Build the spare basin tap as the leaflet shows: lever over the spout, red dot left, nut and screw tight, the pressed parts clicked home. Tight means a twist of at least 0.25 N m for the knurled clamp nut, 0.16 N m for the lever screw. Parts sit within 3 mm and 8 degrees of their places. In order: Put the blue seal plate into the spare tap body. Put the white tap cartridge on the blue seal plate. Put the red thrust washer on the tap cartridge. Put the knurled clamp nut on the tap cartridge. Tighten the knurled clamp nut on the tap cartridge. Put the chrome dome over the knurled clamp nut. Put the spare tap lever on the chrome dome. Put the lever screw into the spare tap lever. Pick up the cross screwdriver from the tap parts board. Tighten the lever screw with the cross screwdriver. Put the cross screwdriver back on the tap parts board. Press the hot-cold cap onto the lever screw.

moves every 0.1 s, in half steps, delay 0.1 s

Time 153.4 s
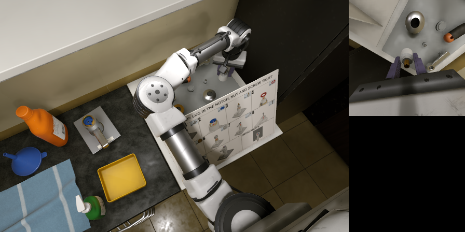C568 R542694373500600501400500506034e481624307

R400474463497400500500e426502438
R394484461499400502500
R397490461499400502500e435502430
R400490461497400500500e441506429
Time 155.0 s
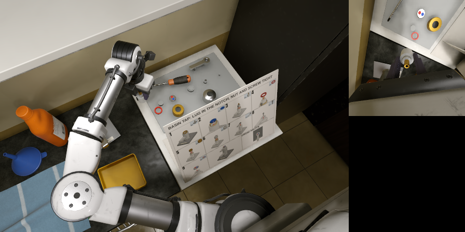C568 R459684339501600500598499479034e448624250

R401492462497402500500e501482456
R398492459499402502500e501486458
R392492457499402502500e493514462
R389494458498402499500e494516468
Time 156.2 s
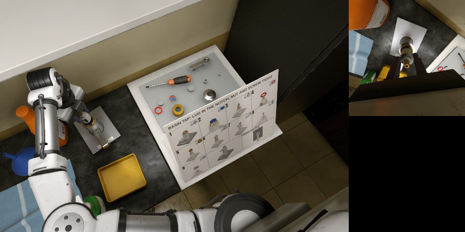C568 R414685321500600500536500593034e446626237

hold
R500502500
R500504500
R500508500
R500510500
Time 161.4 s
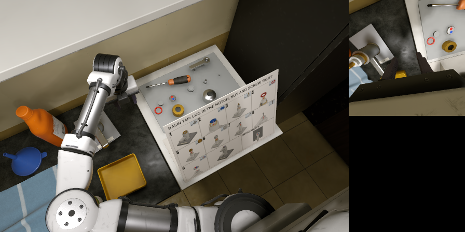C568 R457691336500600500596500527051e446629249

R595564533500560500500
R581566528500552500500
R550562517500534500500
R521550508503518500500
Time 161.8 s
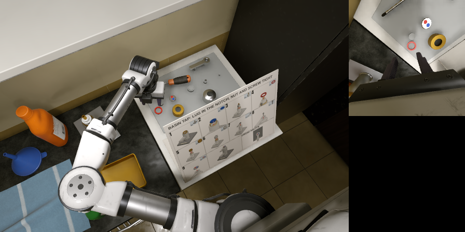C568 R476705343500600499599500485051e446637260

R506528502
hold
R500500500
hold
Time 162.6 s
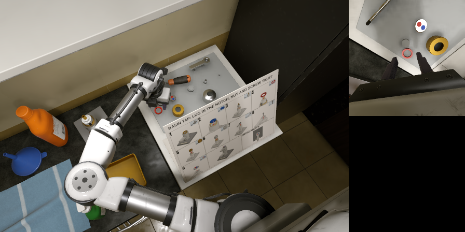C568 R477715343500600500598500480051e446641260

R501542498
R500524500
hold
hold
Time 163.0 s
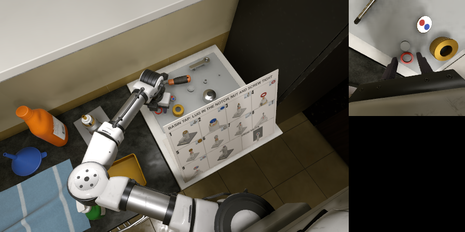C568 R477720343500600500598500480051e446644260

hold
R500500500499500502460
R500500500499500502460
R500500500500500500460
hold
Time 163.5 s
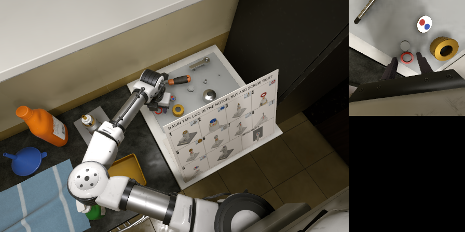C568 R477720343500600499598500480051e446644261

hold
R500500500500500500464
hold
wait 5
R500474500
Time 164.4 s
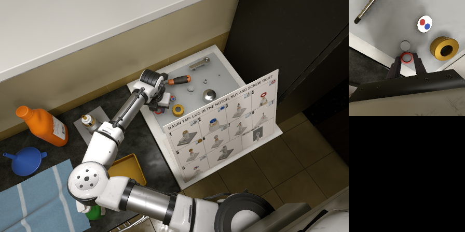C568 R477720343500600500598500480033e446644261

R498444499e502466494
R485416494e501452481
R467402488e499452467
R435410480e497460453
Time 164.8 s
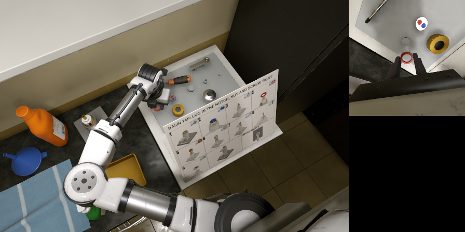C568 R475707342500600500598500480033e446636257

R410428471e496470445
R396440465e496480442
R392442465500500500500e498482449
R392444465e501482456
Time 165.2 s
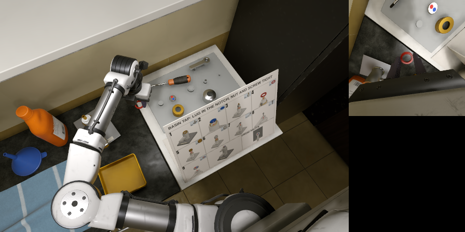C568 R456691335500600500598500480033e445630245

R392450465e502484464
R389462462500500500500e501492471
R386476463e499500477
R387494464e499508482
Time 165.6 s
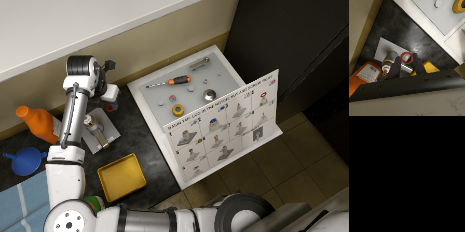C568 R432681327501600500598499480033e445629238

R398510467e497514490
R435528480e496520495
R473538493e495522496
R496530499e497512498
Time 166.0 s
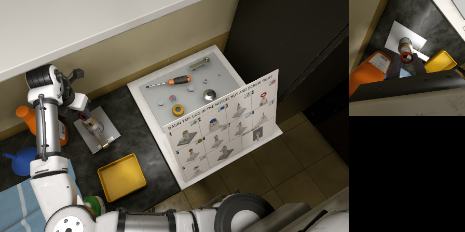C568 R414684321500600499598500480033e444633237

hold
hold
hold
R499502502
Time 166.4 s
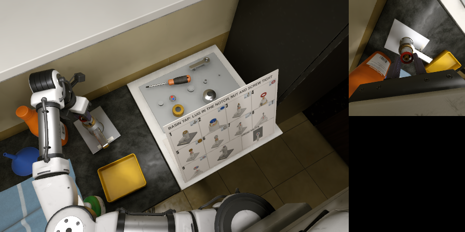C568 R414687321500600499598500480033e444633237

R499506502
R502510501
R502510501
R500510500503500500500
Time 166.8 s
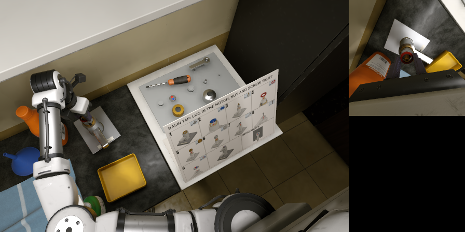C568 R414688321500600499598500480033e444634237

R500512500
R500512500500500500500
R500512500
R500512500
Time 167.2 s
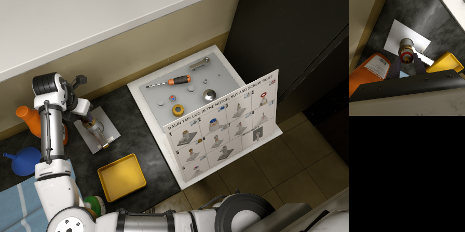C568 R414691322500600500598500480033e444635236

R500510500
R500500500
hold
hold
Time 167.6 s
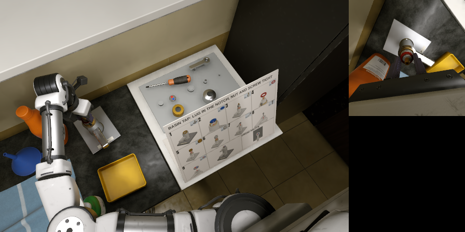C568 R414691322500600500598500480033e444636237

hold
hold
hold
R498500499500500500512
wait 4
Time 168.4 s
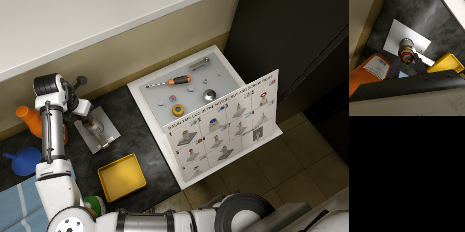C568 R414691321500600500598500480045e444636236

hold
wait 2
R500474500
R506446502500500500519
R534438508500492500500
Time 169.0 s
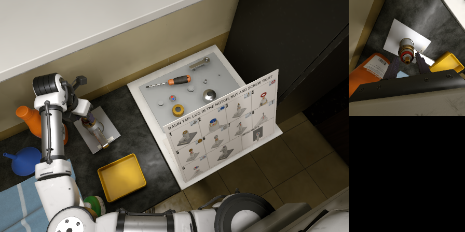C568 R414688321500600500598500480045e444633237

R569448514500484500500e508462499
R598470523500480500500e508466499
R615496526498476499500e505480506
R621520528498474499500e502490514
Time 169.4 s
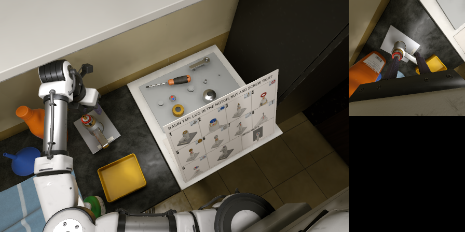C568 R431679325500600500600500492045e446627237

R619532528500472500500e502494521
R619538528500470500500e502498531
R619540528498470499500e501500538
R619542528498470499500e503500547
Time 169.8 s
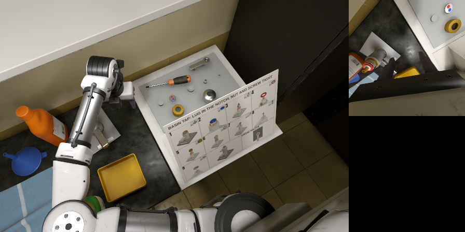C568 R456686331499600500599501514064e446626243

R617544527498470499500e506500556
R617544527501472498500e510502564
R616544529501474498500e512504568
R608548525498474499500e514510572
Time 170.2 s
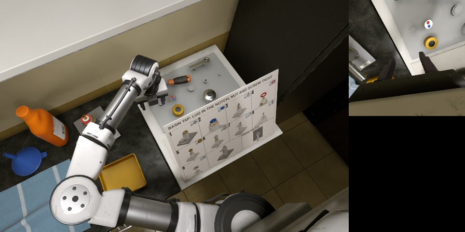C568 R482696337500600500594500535064e448626257

R593554522500478500500e516514569
R560554512500486500500e510518547
R526548505501492498500
R506528502
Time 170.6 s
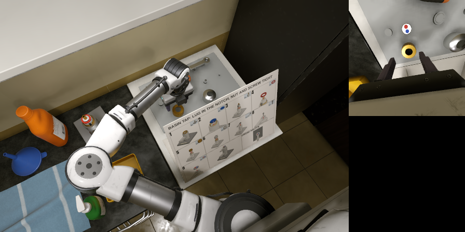C568 R498707341499600500588501547064e450630268

hold
R500500500
hold
R500504500
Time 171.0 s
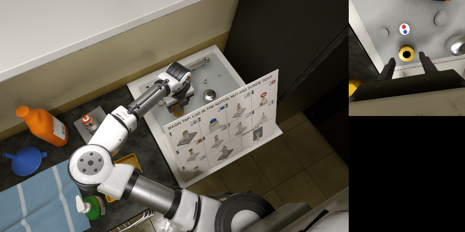C568 R499709341500600500588500548064e450631268

R501522498
R501540498
R500546500499500502500
R500542500e500516510
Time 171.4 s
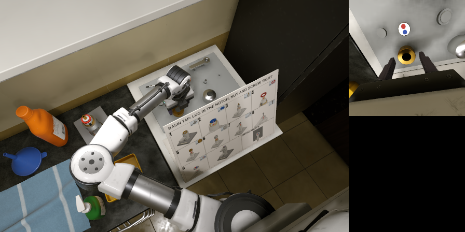C568 R499716341500600500588500548064e450635269

R500524500e501506506
hold
R500500500
hold
R500500500500500500460
R500500500500500500460
R500500500500500500460
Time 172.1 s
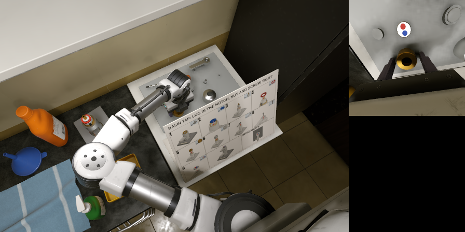C568 R499719341500600500588500548064e450635270

hold
R500500500500500500460
R500500500500500500460
R500500500500500500490
R500500500500500500490
R500500500500500500490
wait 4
R500476500
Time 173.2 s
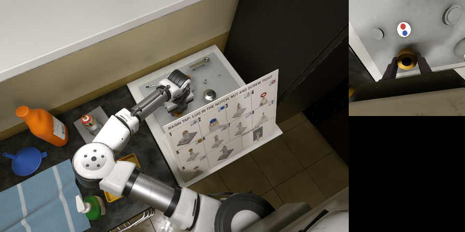C568 R499719341500600500588500548048e450635270

R498448499500496500500
R485420496500476500500e501456476
R469408492498452499500e500444460
R438418486498434499500e497448443
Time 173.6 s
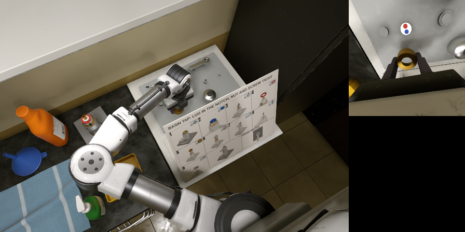C568 R497707341500600500581500558048e450627265

R410440481500422500500e487480430
R395454477500418500500e482502427
R392460475498416499500e488496432
R389460475498414499500e497482440
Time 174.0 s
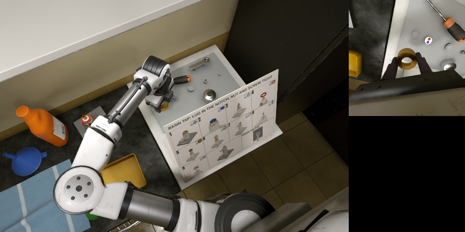C568 R477694336500600500536500593048e447624250

R391460476499412502500e495496446
R391462476499410502500e495506454
R391464476498410499500e501492461
R389464475498412499500
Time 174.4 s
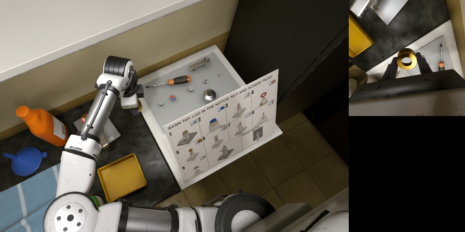C568 R454686331500600500470500595048e447623240

R390468473499414502500e498504479
R387478474499418502500e495516484
R388492477498422499500e498508493
R397508478498426499500
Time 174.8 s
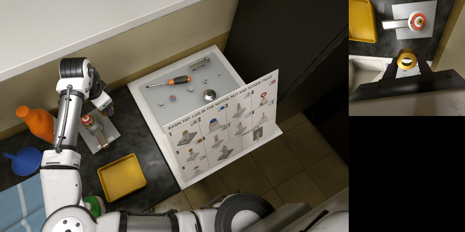C568 R429680325500600500419500558048e447624237

R414520481499436502500
R448534489499458502500
R482540497499478502500
R499528502
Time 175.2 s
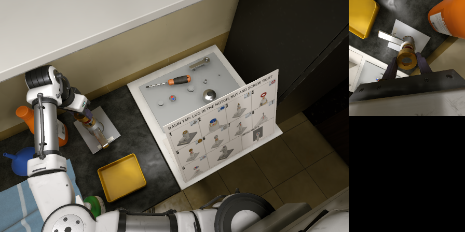C568 R414685321501600500402501521048e446627237

R502508501
hold
hold
R500502500506500499500
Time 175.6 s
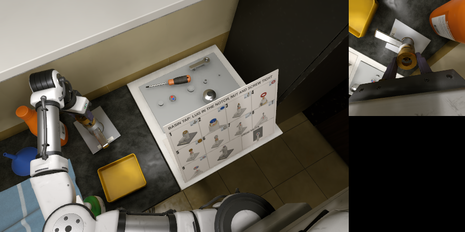C568 R414687321500600500402500520048e446628237

R498502499510500497500
hold
hold
R502500501501500498500
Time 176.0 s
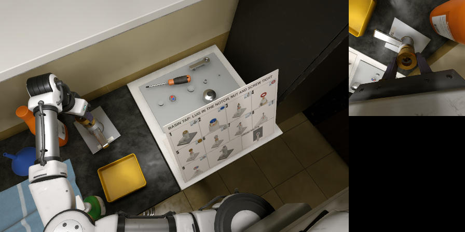C568 R414687321501600504402500520048e445629235

hold
hold
R501504498
R501510498
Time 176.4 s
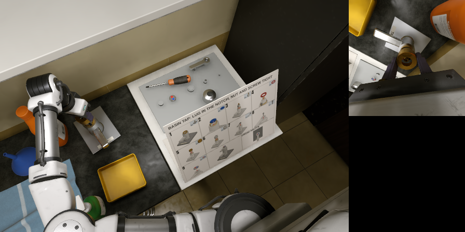C568 R414688321502600505402501520048e445630234

R501512498e500498500
R500510500
R500508500
R500510500
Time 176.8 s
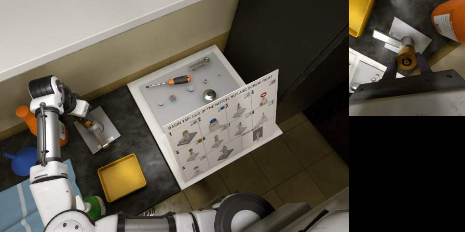C568 R414690321502600505402501520048e445630234

R500510500
R500510500
R500510500
R499510502
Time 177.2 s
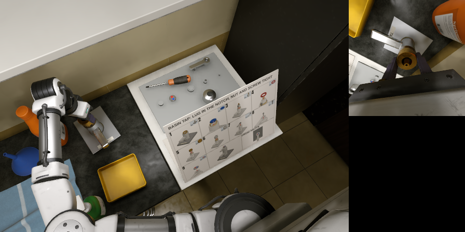C568 R414693321502600505402501520048e445631234

R499508502
R500508500
R500500500
hold
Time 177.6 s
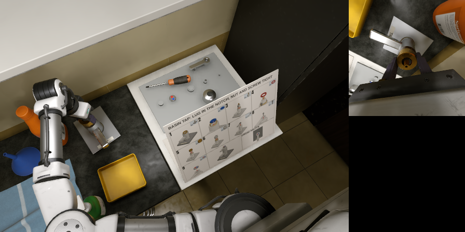C568 R414694321502600505402501520048e445632234

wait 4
R498500499
R498502499
R498506499
R498508499
R500500500
hold
hold
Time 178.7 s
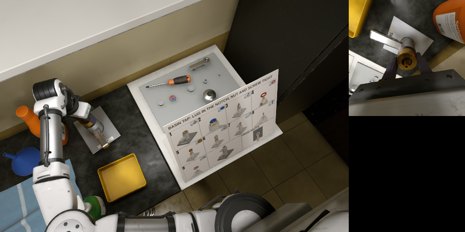C568 R414694321502600505402501520048e445632234

R498500499
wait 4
R498502499
hold
hold
R498504499
hold
R499504502
hold
hold
R500504500
hold
R499502502
hold
R500502500
